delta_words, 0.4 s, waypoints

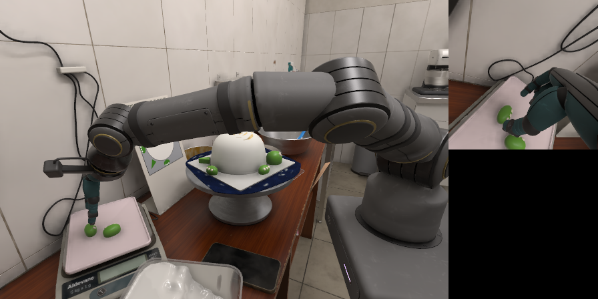R -275 268 388, -23 96 -15, -56 0 83, 30, tips 12 10 104, 13 69 106, 5 37 62. Base. Camera 1182, -1 35 94, 100 3 0

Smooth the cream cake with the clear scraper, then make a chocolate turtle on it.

R left 4 down 35 near 4 cw 2 close 2t500501500i500499500m500500500 B500500500
